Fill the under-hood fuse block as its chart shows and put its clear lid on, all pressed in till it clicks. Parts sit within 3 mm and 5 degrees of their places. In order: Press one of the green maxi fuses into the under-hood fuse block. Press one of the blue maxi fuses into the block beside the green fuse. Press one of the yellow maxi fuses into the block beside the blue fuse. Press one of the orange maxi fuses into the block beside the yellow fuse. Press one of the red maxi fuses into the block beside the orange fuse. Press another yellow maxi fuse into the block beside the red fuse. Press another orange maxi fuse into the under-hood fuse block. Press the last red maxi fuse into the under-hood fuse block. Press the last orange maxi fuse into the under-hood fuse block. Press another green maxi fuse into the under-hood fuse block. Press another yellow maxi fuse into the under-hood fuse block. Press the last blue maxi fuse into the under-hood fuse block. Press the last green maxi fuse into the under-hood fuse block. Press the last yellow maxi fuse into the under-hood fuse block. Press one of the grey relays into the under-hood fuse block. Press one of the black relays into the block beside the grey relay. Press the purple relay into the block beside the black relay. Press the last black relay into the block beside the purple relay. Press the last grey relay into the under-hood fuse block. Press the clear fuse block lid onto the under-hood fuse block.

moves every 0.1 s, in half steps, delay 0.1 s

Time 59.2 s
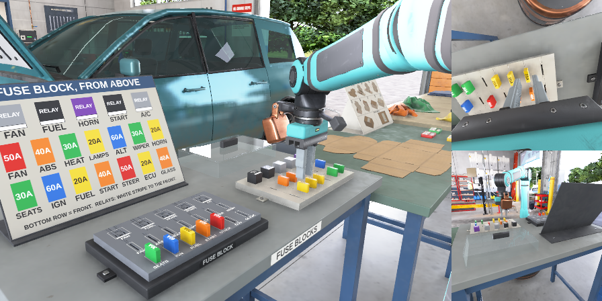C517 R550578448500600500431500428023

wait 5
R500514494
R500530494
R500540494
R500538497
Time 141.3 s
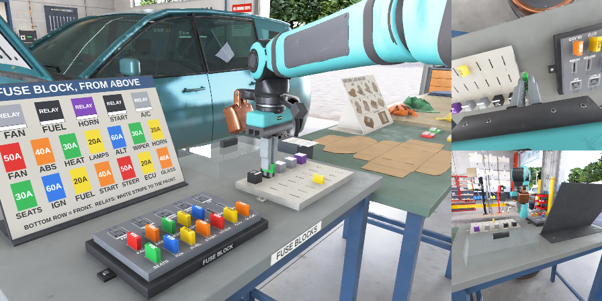C517 R524569435501600500431501428007

R386498404
R388500405
R395508412
R409518424
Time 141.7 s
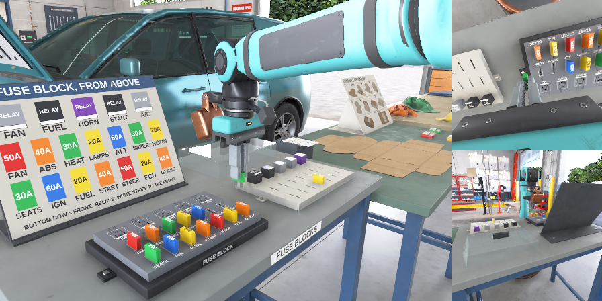C517 R507569421501600500431501428007

R431530442
R453536459
R472534477
R486526488
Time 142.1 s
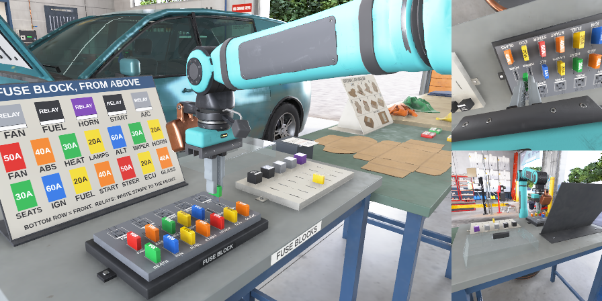C517 R496573412501600500431500428007

R494514494
hold
hold
R501500499
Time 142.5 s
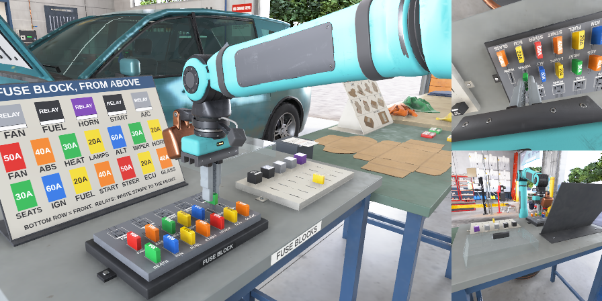C517 R495576411500600500431500428007

hold
hold
hold
hold
R503498500
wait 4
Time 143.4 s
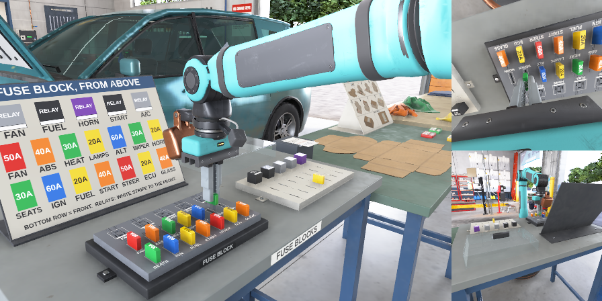C517 R495576411500600500431500428007

R501504499
R501510499
R500516500
R500518500
R501524499
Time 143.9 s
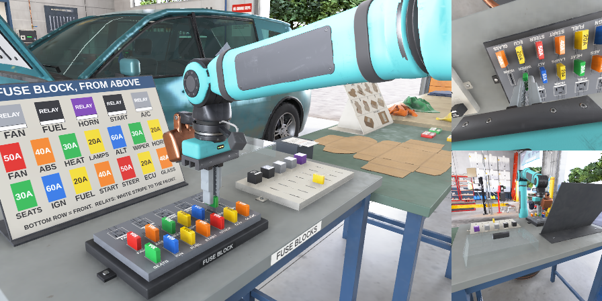C517 R495578411500600500431500428007

R501528499
R501534499
R501534499
R501534499
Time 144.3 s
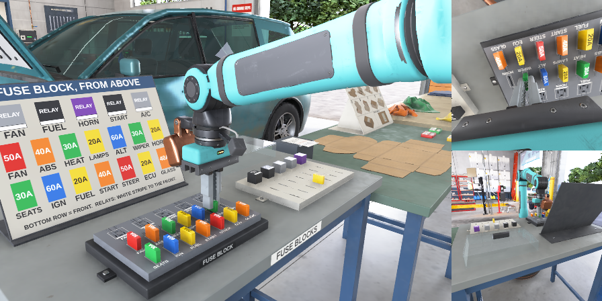C517 R495581411500600500431500428007

R501524499
R501510499
R501496499
R501494499
hold
hold
hold
R501494499500500500516
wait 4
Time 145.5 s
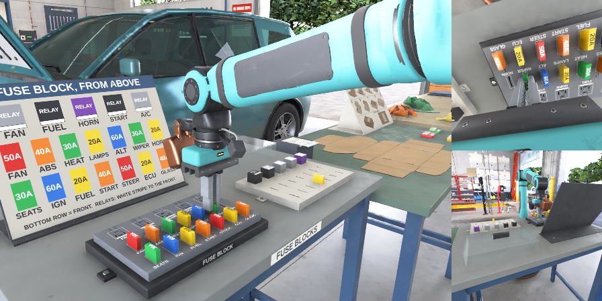C517 R495581411500600500431500428007

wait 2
R501498499
hold
R501496499
R501494499
R501480499
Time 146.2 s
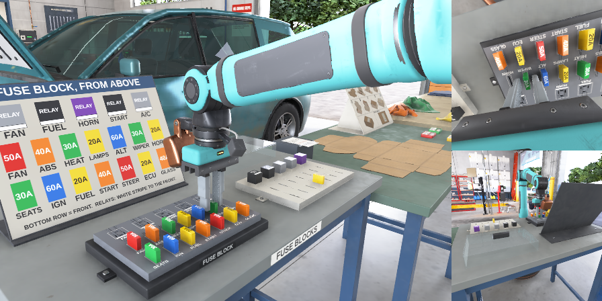C517 R495581411500600500431500428023

R507466502
R526454516
R549450534
R575460553
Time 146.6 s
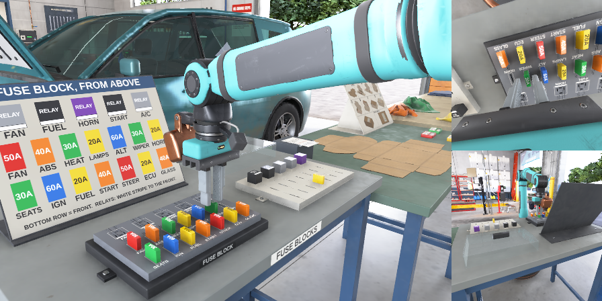C517 R496577412500600500431500428023

R593474569
R607488578
R614494582
R615498583
